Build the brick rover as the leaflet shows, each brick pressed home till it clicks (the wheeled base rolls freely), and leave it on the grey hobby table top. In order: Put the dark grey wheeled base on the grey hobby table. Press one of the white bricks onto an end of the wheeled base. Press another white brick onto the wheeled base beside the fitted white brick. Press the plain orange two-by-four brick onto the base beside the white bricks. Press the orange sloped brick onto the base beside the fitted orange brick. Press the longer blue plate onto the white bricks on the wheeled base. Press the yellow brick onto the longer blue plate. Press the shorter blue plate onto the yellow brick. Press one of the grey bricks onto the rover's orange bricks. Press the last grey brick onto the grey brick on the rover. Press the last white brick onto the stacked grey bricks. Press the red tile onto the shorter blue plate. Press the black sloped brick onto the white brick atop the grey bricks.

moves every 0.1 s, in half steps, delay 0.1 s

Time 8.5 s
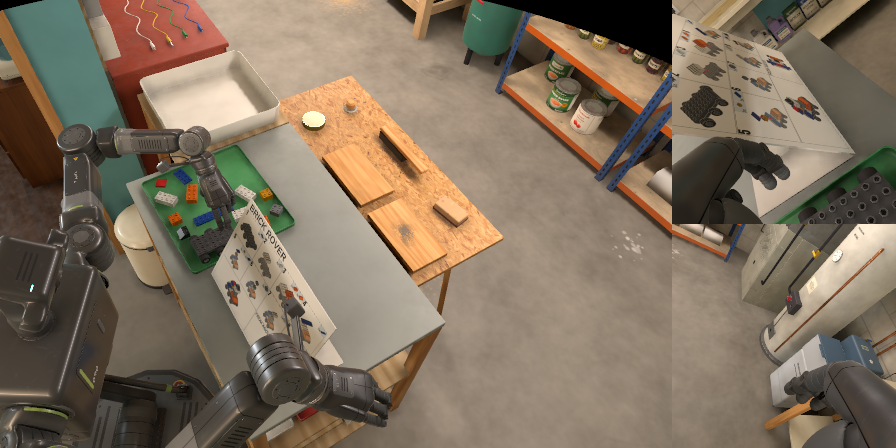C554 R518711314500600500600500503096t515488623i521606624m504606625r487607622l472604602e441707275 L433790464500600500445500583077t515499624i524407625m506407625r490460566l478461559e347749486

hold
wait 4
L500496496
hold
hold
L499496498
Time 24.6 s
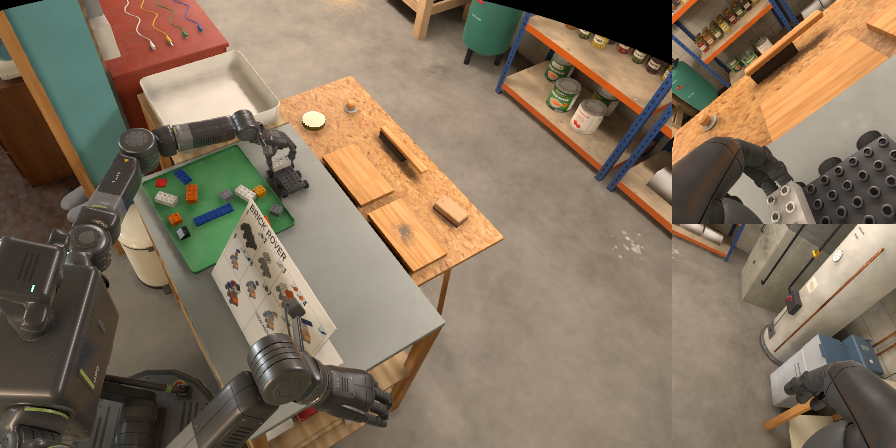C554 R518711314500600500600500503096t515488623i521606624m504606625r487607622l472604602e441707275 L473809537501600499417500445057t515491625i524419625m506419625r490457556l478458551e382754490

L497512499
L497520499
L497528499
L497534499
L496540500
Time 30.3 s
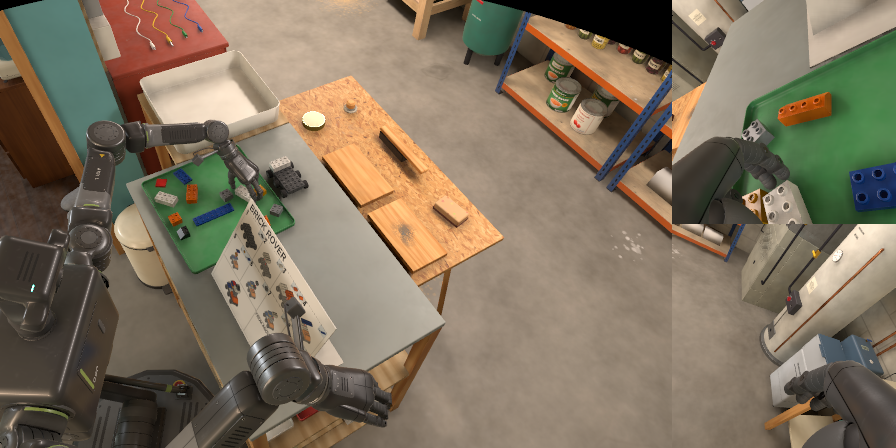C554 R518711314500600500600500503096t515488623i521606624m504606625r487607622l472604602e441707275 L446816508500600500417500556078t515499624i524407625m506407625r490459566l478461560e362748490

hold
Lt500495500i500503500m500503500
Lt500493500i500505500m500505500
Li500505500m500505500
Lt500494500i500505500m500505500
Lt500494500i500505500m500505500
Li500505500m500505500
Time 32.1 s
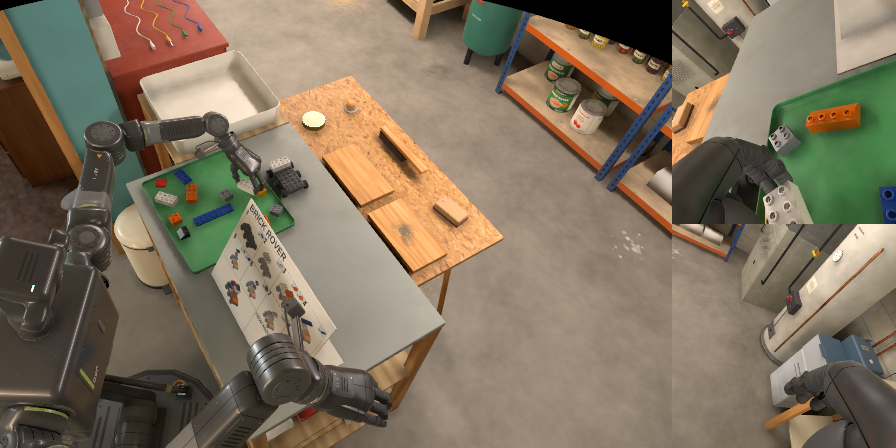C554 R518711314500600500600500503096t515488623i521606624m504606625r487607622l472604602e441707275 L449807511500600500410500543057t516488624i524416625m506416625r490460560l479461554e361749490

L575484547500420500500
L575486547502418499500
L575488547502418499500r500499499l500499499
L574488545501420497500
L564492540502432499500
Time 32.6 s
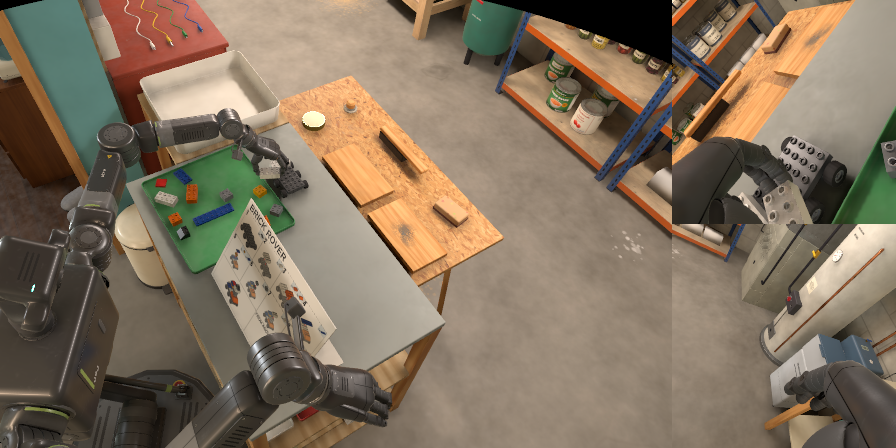C554 R518711314500600500600500503096t515488623i521606624m504606625r487607622l472604602e441707275 L468803523500600499403499475057t516488624i524416625m506416625r490459557l478459552e374751490

L550498531502448499500r499499499l500499499
L530500519502468499500
hold
L500498500
L497498497
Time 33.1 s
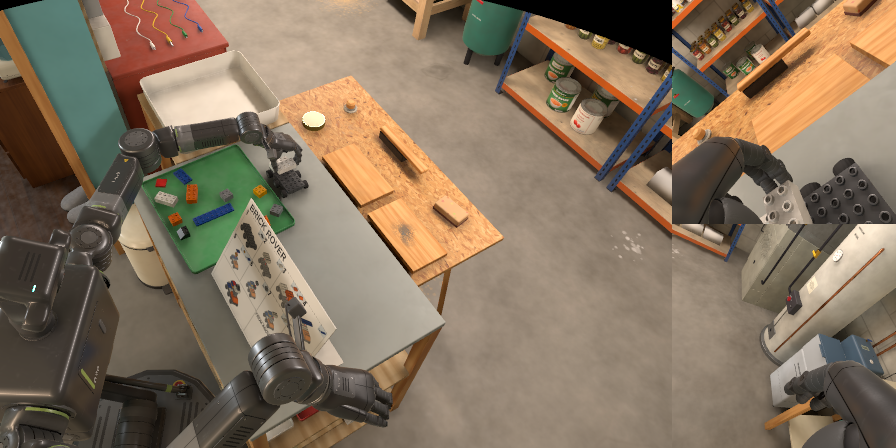C554 R518711314500600500600500503096t515488623i521606624m504606625r487607622l472604602e441707275 L477803529500600500416500446057t516488624i524416625m506416625r489458556l478458551e382754490

hold
hold
hold
L497508497
L495518498
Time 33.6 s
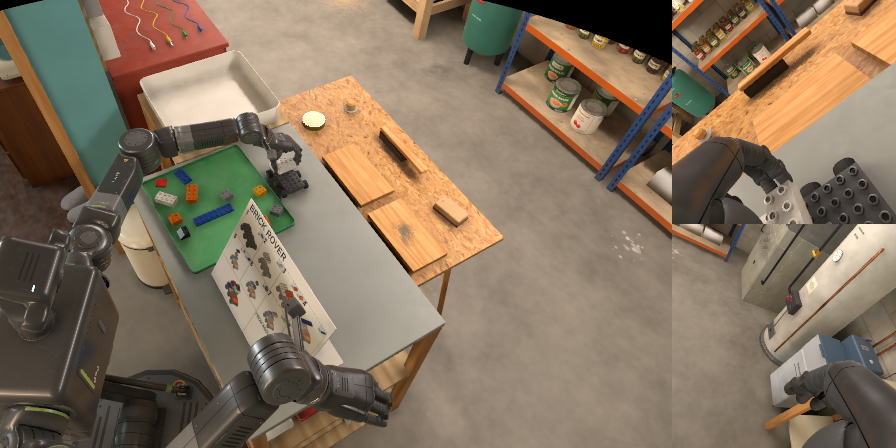C554 R518711314500600500600500503096t515488623i521606624m504606625r487607622l472604602e441707275 L477803529500600500416500446057t516488624i524416625m506416625r489458556l478458551e382754490

L493522498
L494516502
L496508501
L498502501
L497502499
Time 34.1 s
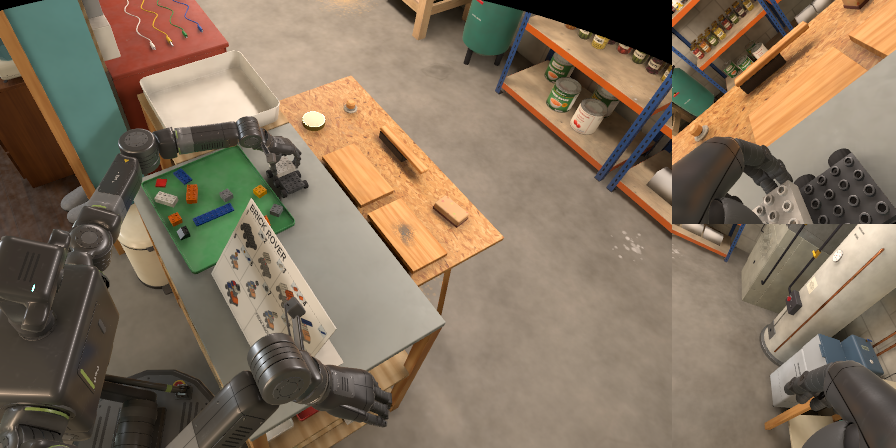C554 R518711314500600500600500503096t515488623i521606624m504606625r487607622l472604602e441707275 L477808529500600500416500446057t516488624i524416625m506416625r489458556l478458551e382754490

L497502499
hold
hold
hold
hold
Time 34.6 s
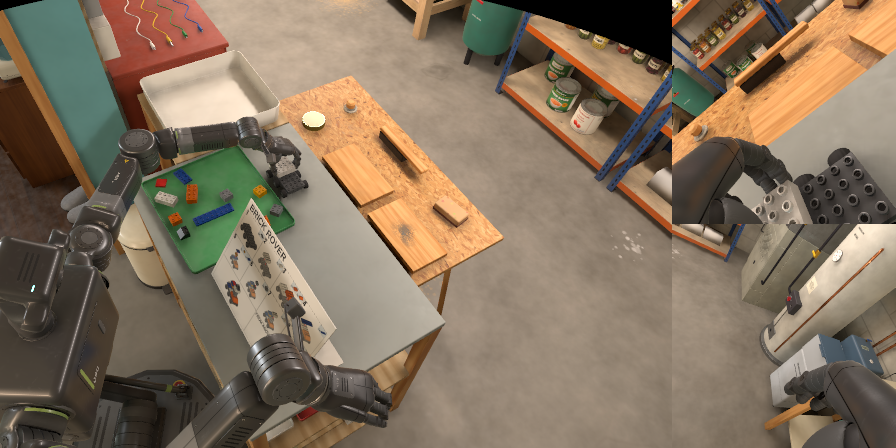C554 R518711314500600500600500503096t515488623i521606624m504606625r487607622l472604602e441707275 L477808529500600500415500447057t516487624i524416625m506416625r489458556l478458551e382754490

L497496499
L497490499
L497488497500498500500
L497486497
L497492497
L499498496
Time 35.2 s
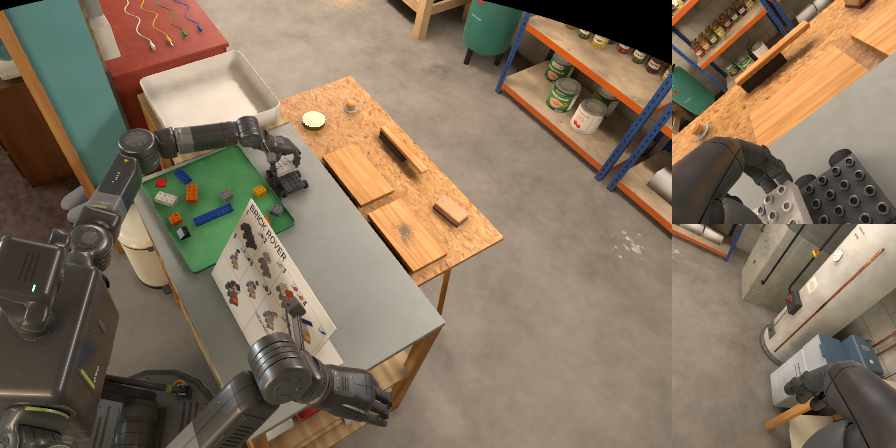C554 R518711314500600500600500503096t515488623i521606624m504606625r487607622l472604602e441707275 L476807529500600500416500446057t516488624i524416625m506416625r489458556l478458551e382754490

L499502496
L499502498
L499502498
L499502498
hold
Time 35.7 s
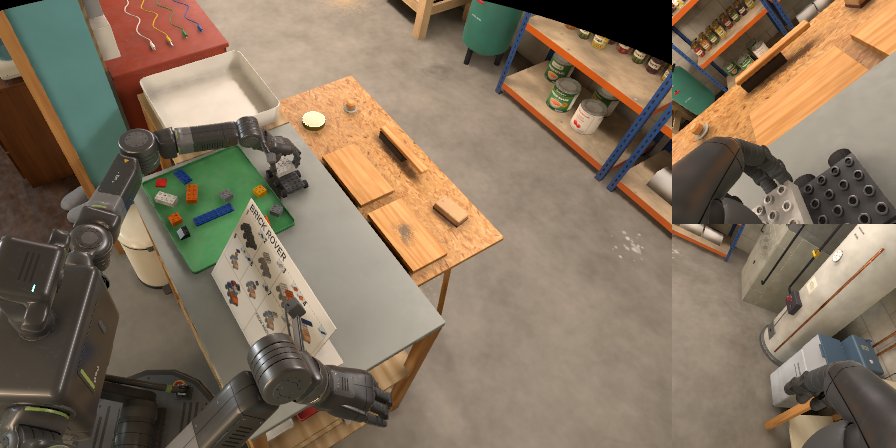C554 R518711314500600500600500503096t515488623i521606624m504606625r487607622l472604602e441707275 L476808529500600500416500446057t516488624i524416625m506416625r489458556l478458551e382754490

hold
L497498499
hold
hold
hold
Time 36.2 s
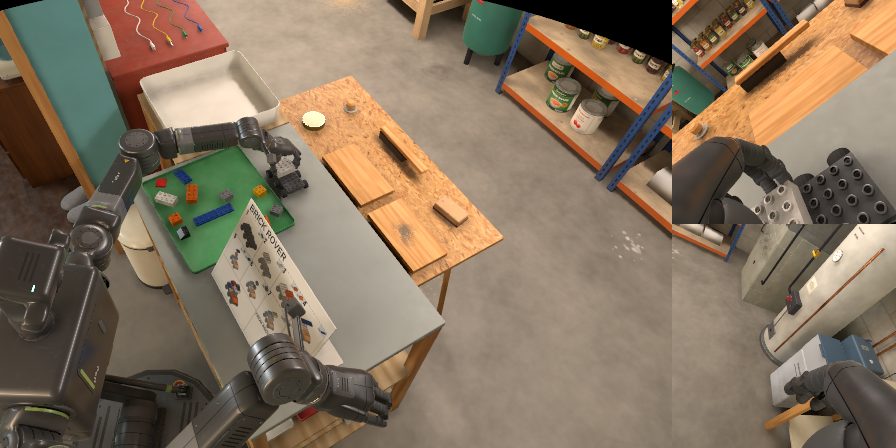C554 R518711314500600500600500503096t515488623i521606624m504606625r487607622l472604602e441707275 L476808529500600500416500446057t516488624i523416625m506416625r489458556l478458551e382754490

hold
L497498497
hold
hold
L497504497
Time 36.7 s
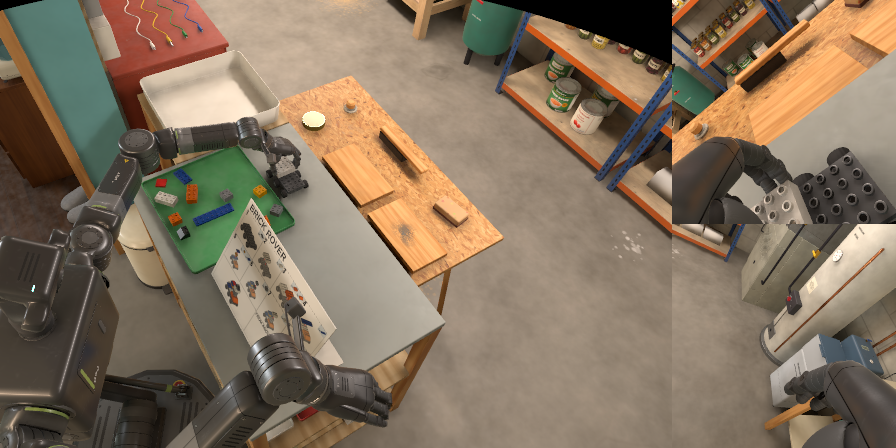C554 R518711314500600500600500503096t515488623i521606624m504606625r487607622l472604602e441707275 L476808529500600500416500446057t516487624i524416625m506416625r489458556l478458551e382754490

L497510497
L497518497
L497526499
L497534499
L496538500
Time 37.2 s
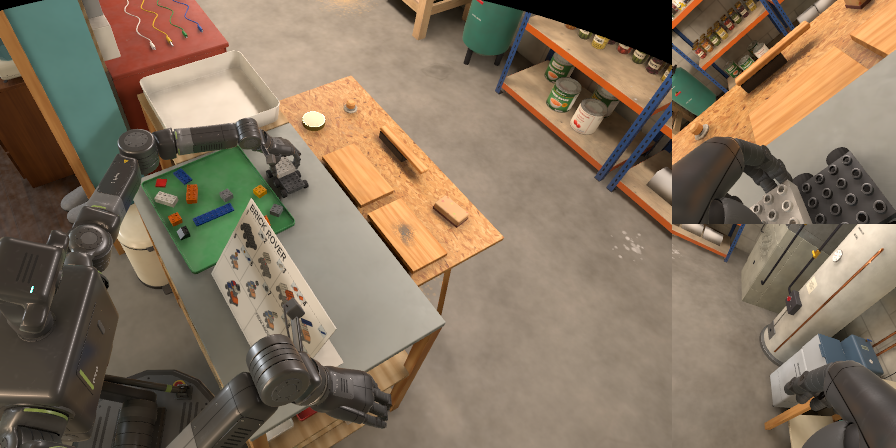C554 R518711314500600500600500503096t515488623i521606624m504606625r487607622l472604602e441707275 L476809529501600500416501446057t515487624i523416625m506416625r489458556l478458551e382755490

hold
L496532500
L496522500
L496512500
L496504500
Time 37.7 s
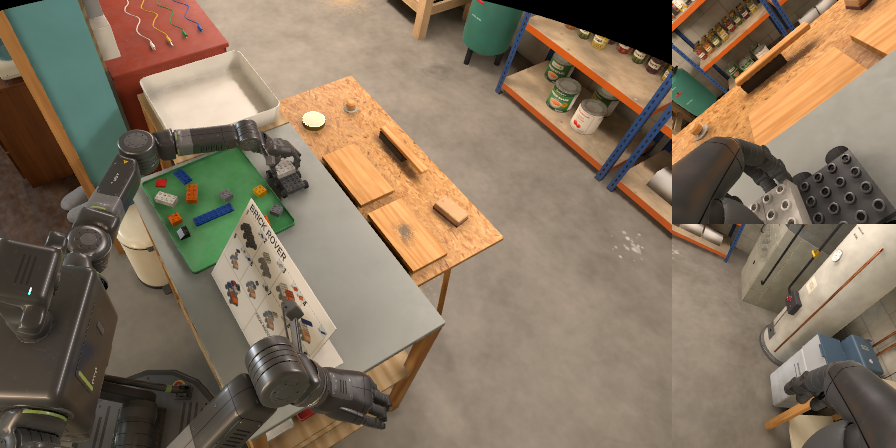C554 R517711314500600501600500503096t515488623i521606624m504606625r487607622l472604602e441707275 L477810529502600500416502446057t515487624i523415625m506415625r489458556l478458551e382755490

L496498500
hold
L497498497
hold
L499498496498500501500
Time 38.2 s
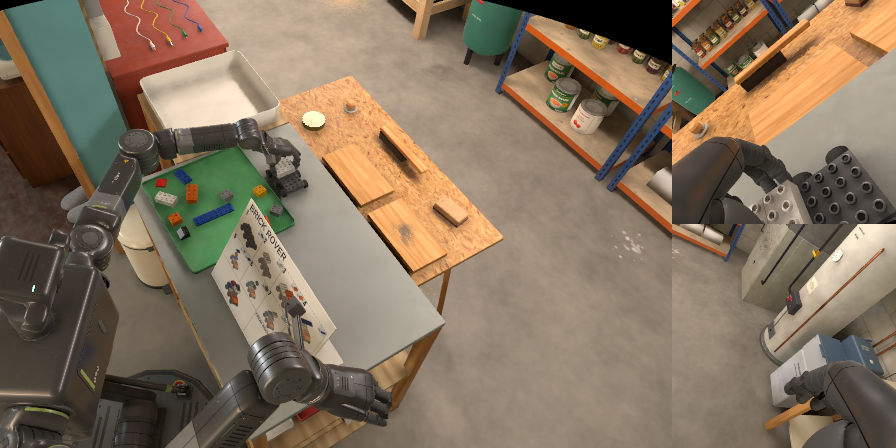C554 R518711315500600500600500503096t515488623i521606624m504606625r487607622l472604602e441707275 L476809529501600500416501446057t515488624i523416625m506416625r489458556l478458551e382755490

hold
L497498497
hold
hold
hold
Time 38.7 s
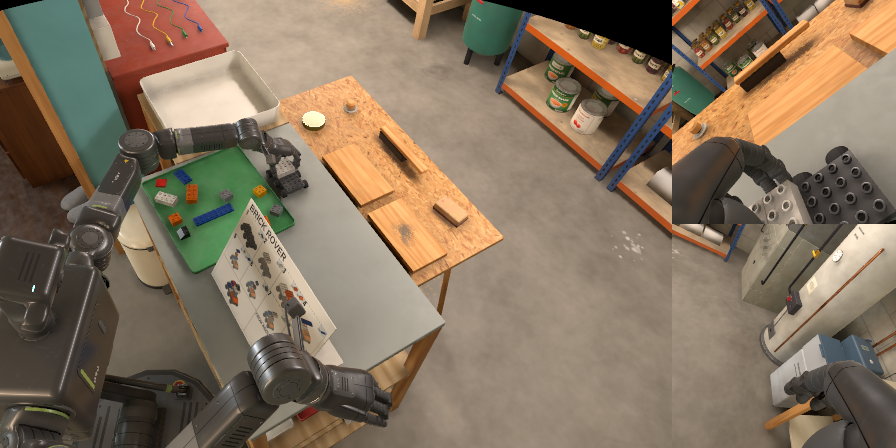C554 R518711314500600500600500503096t515488623i521606624m504606625r487607622l472604602e441707275 L476809529501600499416501446057t515488624i523416625m506416625r489458556l478458551e382754490

hold
Lt501475496i499513499m500513498
L497496497t499500500i500501500m500501500
Lt500501500i500499500m500499500
L499494496t500501500i500498500m500498500
L499492498t501501500i500498500m500498500
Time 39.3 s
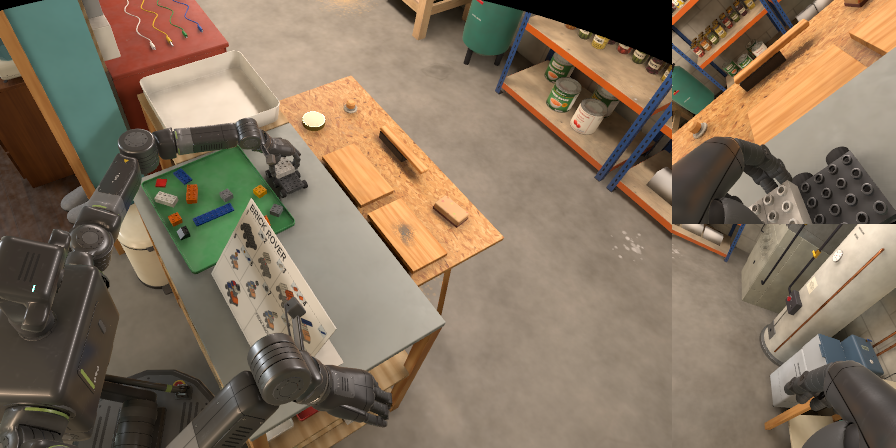C554 R518711314500600500600500503096t515488623i521606624m504606625r487607622l472604602e441707275 L476809529501600499416500446062t515491624i524414625m506414625r489458556l478458551e382754490

L499486498t500502500i500497500m500498500
L497468499t500509499i500492500m500492500r500500503l501502502
L492450495500498500500t500511499i500490500m500490500r500501504l500501503
L458448486500484500500t500508500i500493500m500493500r500502507l501502506
L422462474500468500500t500502501i500499500m500499500l500501503
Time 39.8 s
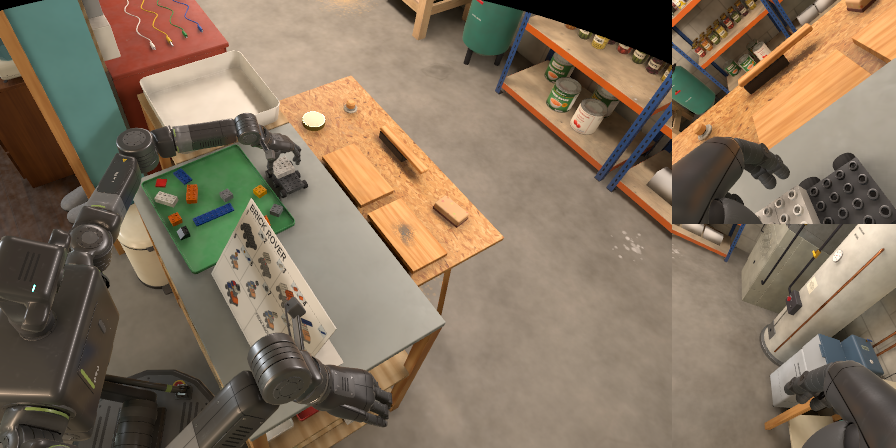C554 R518711314500600500600500503096t515488623i521606624m504606625r487607622l472604602e441707275 L475803529500600499416500445080t515500624i524404626m506405625r490458559l478459553e381754490

L389484467500454500500i500503500m500503500r500500504
L378502460500448500500t500498500i500504500r500500502l500500502e395474494
L374514459501444502500r500500502e399476486
L378518458500444500500r500500502e410478482
L376518459499444503500l501500502e418476479
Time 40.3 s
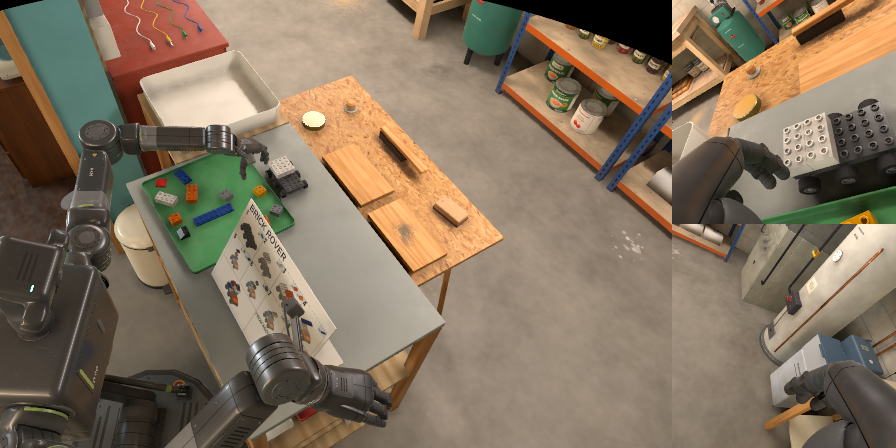C554 R518711314500600500600500503096t515488623i521606624m504606625r487607622l472604602e441707275 L447802520501600500447501415077t515499624i524407625m506407625r490459565l478460558e355746488

L376518459499444503500r500500501
L376516459499444503500
L376518459499444503500l501501501
L379518462498446501500
L386516463498450501500
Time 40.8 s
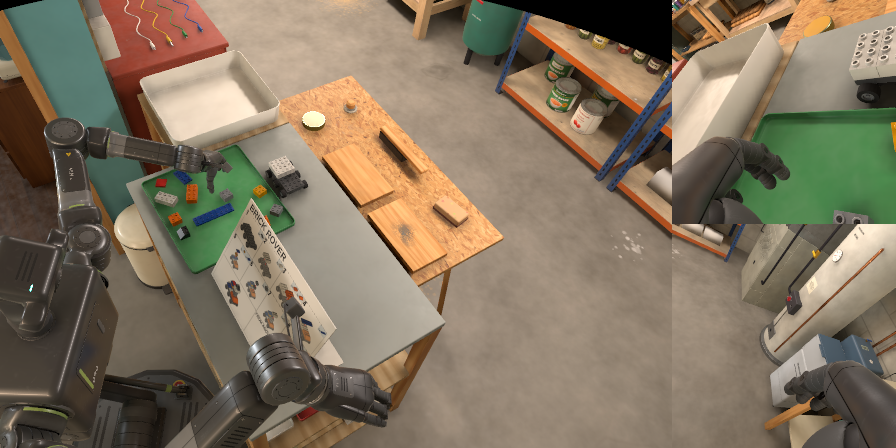C554 R518711314500600500600500503096t515488623i521606624m504606625r487607622l472604602e441707275 L418807511501600500489500401077t515499624i524407625m506407625r490460566l479461560e338740482

L405514469499458503500e456488474
L429510475499468503500e467494480
L461508487499482503500
L485506495
L497504499
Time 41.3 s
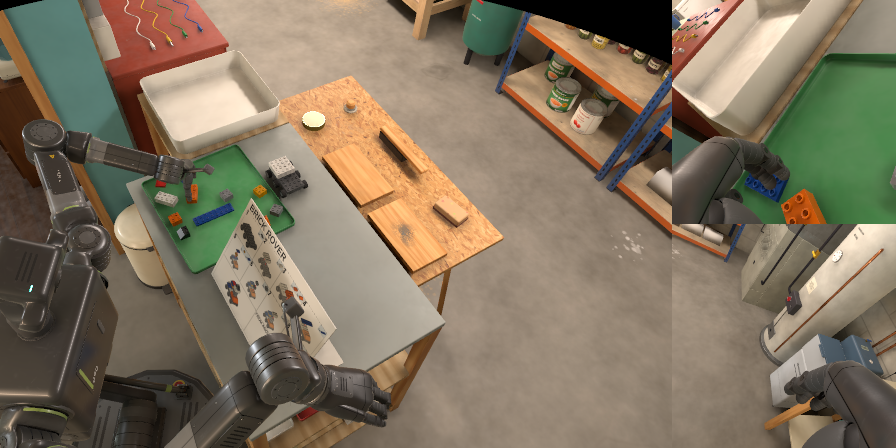C554 R517711314500600500600500503096t515488623i521606624m504606625r487607622l472604602e441707275 L403809506500600500512500401077t515499624i524407625m506407625r490460566l479461560e331738478

hold
hold
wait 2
L501498497
L504498499
hold
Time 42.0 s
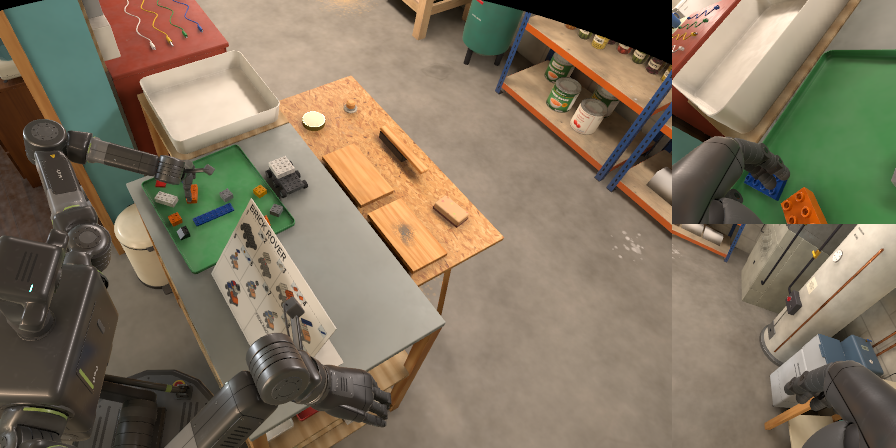C554 R518711314500600500600500503096t515488623i521606624m504606625r487607622l472604602e441707275 L403810507500600500512500401077t515499624i524407625m506407625r490460566l479461560e331738478

hold
hold
L497514497502498499500
L497528497
L497534497
L499526498
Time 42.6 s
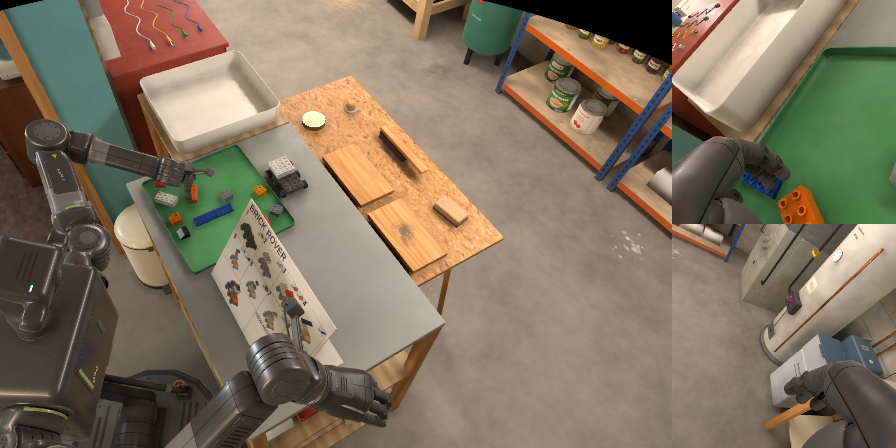C554 R518711314500600500600500503096t515488623i521606624m504606625r487607622l472604602e441707275 L403813506500600500513500401077t515499624i524407625m506407625r490460566l479461560e332738479

L499516498
hold
hold
hold
Lt500496500i500502500m501503500
Lt500494500i500505500m501505500
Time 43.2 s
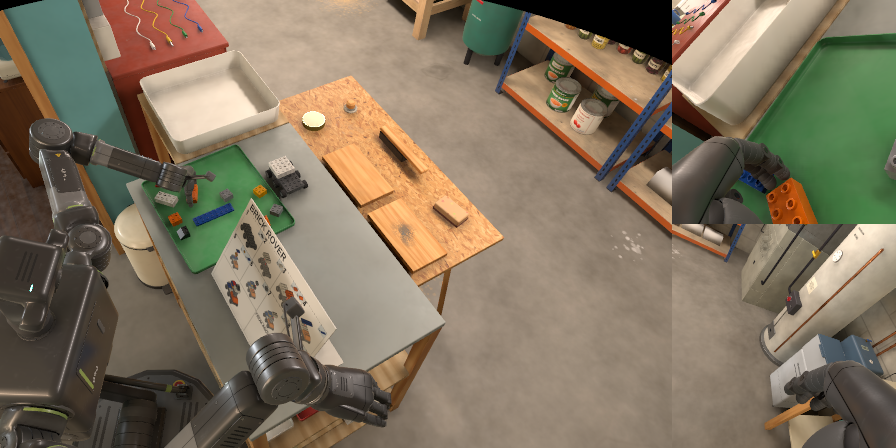C554 R518711314500600500600500503096t515488623i521606624m504606625r487607622l472604602e441707275 L403816506500600500513500401076t515499624i524408625m506407625r490460566l479461560e333739479

Lt500494500m500505500
Lt500494500i500505500m500505500
Lt500495500i500505500m500505500
Lt500495500i500505500m500505500
Lt499500500i500505500m500505500
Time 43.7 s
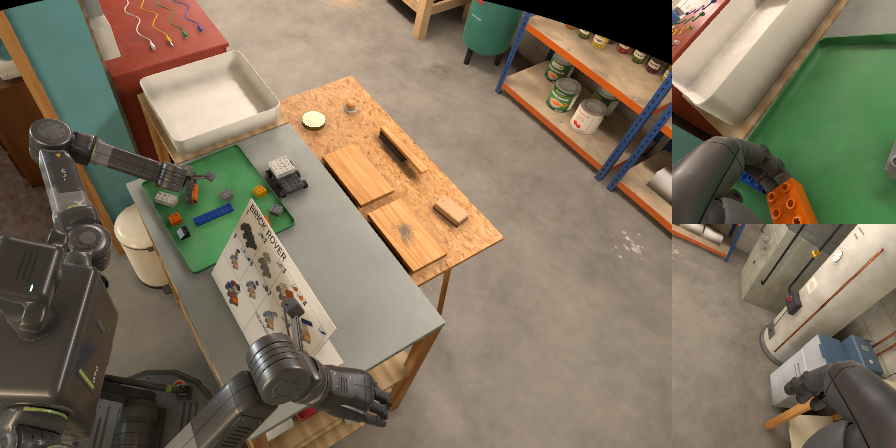C554 R518711314500600500600500503096t515488623i521606624m504606625r487607622l472604602e441707275 L403816506500600500513500401061t515491624i524415625m506415625r490460566l479461560e333739479

Lt500491500i500503500l500500499
Lt501472496i499511499m500511498r500500497l500500498
Lt504455488i499519497m499518495l501500497
L501494497t504452486i498523497m499522494r500500497
L506476500500502500500t505452485i498526496m499525493r500500497l501499497
L518458502500506500500
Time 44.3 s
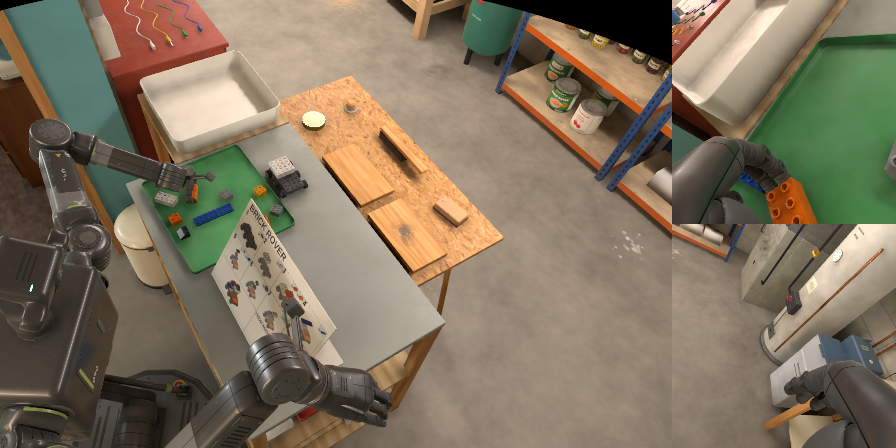C554 R518711314500600500600500503096t515488623i521606624m504606625r487607622l472604602e441707275 L403816506500600500513500401057t515488624i523416625m506416625r490460563l479461557e333739479

L552454508500520500500r500500497l500500498
L590460518500538500500r500500497l500500498e538516522
L620470524500552500500e559524531
L634476527500556500500r500499497l500499498e570526534
L636478526500556500500e578524533
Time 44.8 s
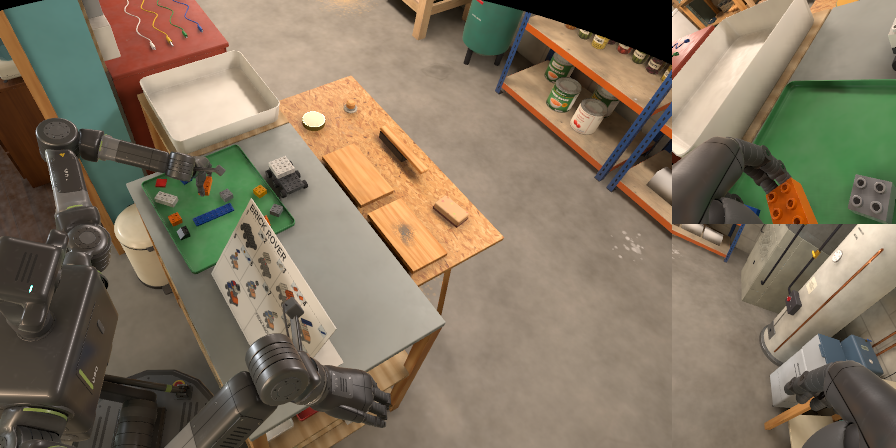C554 R518711314500600500600500503096t515488623i521606624m504606625r487607622l472604602e441707275 L421807510500600500487500401057t515488625i523416625m506416625r490460559l479460553e342742484

L638478526502558499500e581526529
L636478526501558497500r500499498l500499499
L636478526501558497500
L636478528501558497500
L636478526501556497500t504452484r500498499l500499499
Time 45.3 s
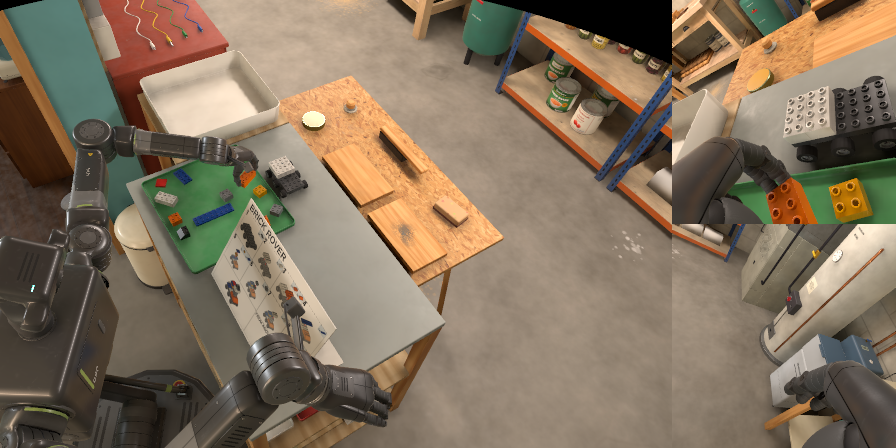C554 R518711314500600500600500503096t515488623i521606624m504606625r487607622l472604602e441707275 L450803516500600500448499415057t515488625i523416625m506416625r490458556l478459552e358747489

L629482526502554499500
L617486522502550499500
L585502515502536499500
L550514509501520497500
L517518504
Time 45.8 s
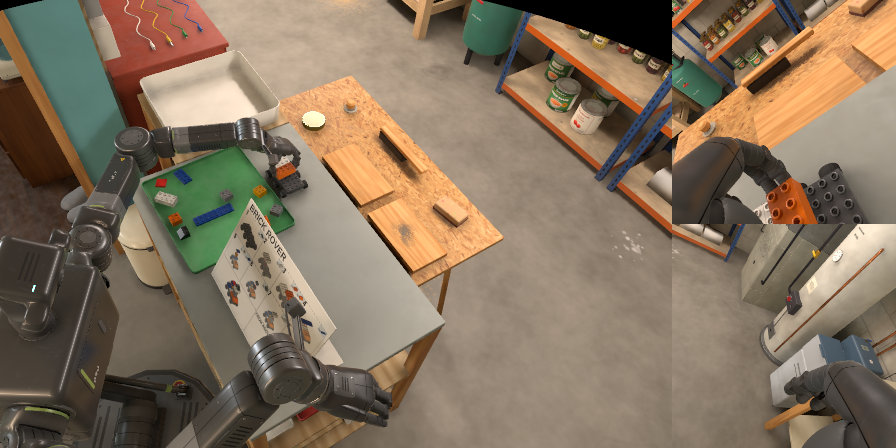C554 R518711314500600500600500503096t515488623i521606624m504606625r487607622l472604602e441707275 L479801522500600500418499443057t515488625i523416625m506416625r490457556l478458551e382753490

L503508501501502497500
hold
L499498496
hold
L499498498
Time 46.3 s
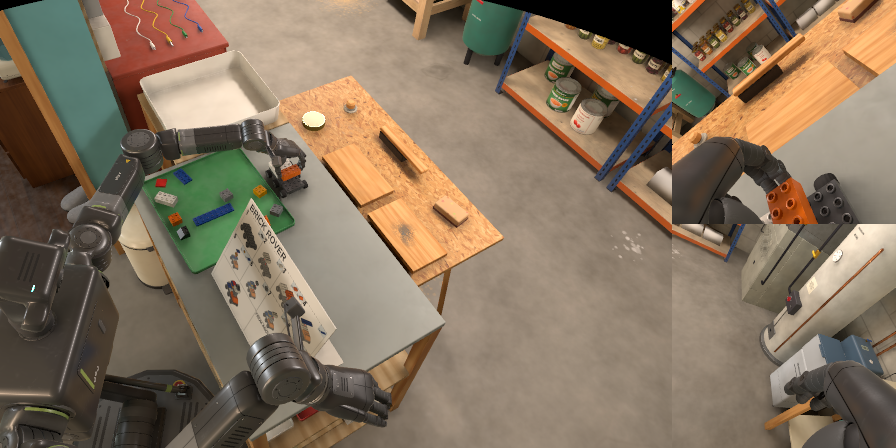C554 R518711314500600500600500503096t515488623i521606624m504606625r487607622l472604602e441707275 L481803522501600500416501445057t515488625i523416625m506416625r490457556l478458551e384754489

hold
L497502499
L493512498498502501500
L491520499
L493518503
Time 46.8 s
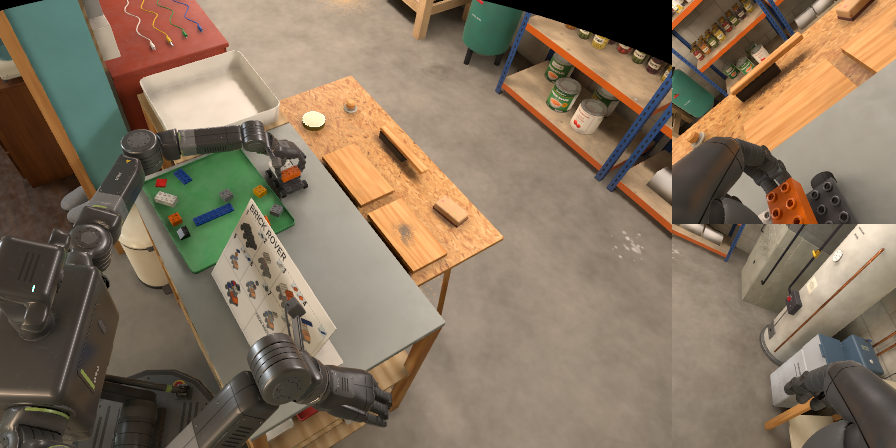C554 R518711314500600500600500503096t515488623i521606624m504606625r487607622l472604602e441707275 L481805522500600500416500446057t515488625i523416625m506416625r490457556l478458551e384754489

L494512502
L496506501
L497502499
L497502499
hold
